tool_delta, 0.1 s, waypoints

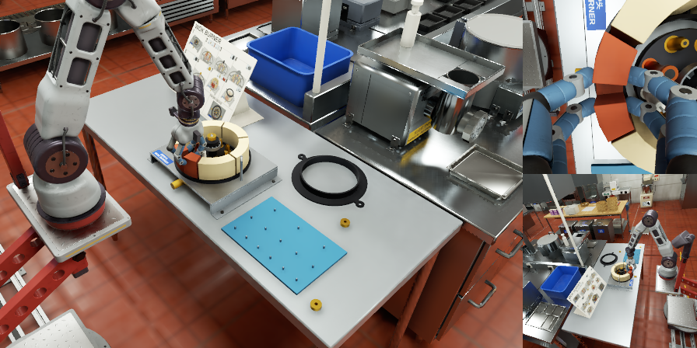R -210 893 1134, -14 98 15, 73 0 68, 27, tips 19 -21 146, 18 23 146, -18 23 146, -18 -21 146. Base. Camera 1012, 2 65 76, 100 -3 0

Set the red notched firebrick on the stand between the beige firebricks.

R499500502500500500485t499529486i500459477m500458476r500539478 B500500500
